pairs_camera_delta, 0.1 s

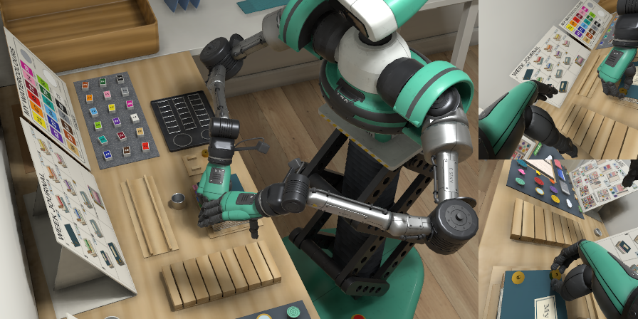R -46 136 2004, -1 72 70, -20 68 -70, 13, tips 11 33 123, 24 59 125, 6 61 125, -10 42 56, -22 41 51. L -20 145 1776, -21 64 74, 93 36 -5, 96, tips 15 12 123, 21 -106 124, 4 -106 125, -13 -107 122, -28 -104 102. Base. Camera 1553, 1 -71 -70

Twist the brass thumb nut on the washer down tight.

R: position x=-1 y=-2 z=-1 rotation rx=+0.1 ry=+0.2 rz=+0.2 grip=+1 thumb thumb_x=+0 thumb_y=-1 thumb_z=+0 index index_x=+0 index_y=+1 index_z=+0 middle middle_x=+0 middle_y=+1 middle_z=+0 ring ring_x=+0 ring_y=+0 ring_z=+0 little little_x=+0 little_y=+0 little_z=+0 | L: position x=+0 y=+0 z=+0 | base forward=+0 left=+0 turn_left=+0.0
